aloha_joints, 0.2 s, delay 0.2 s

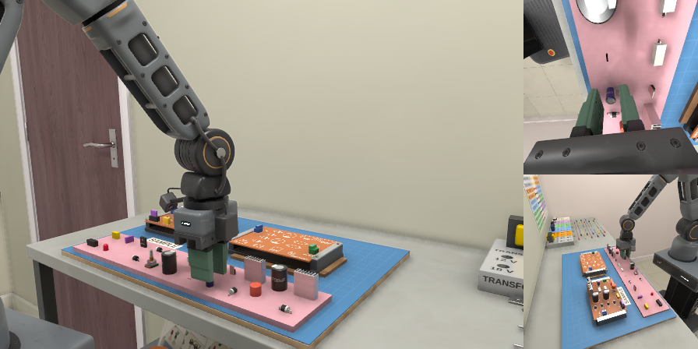R joints 24 15 129 0 36 -110, 374 -143 50, 0 0 -100, 100 -8 0, 24. Torso joints 493. Base. Camera -141 -496 306, 88 44 -17, 44 -90 -1
[0.427, 0.266, 2.247, 0.001, 0.627, -1.915, 0.26, 0.493, 0.000, 0.000, 0.000]

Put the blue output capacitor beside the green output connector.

[0.428, 0.291, 2.253, 0.001, 0.596, -2.008, 0.17, 0.493, 0.000, 0.000, 0.000]
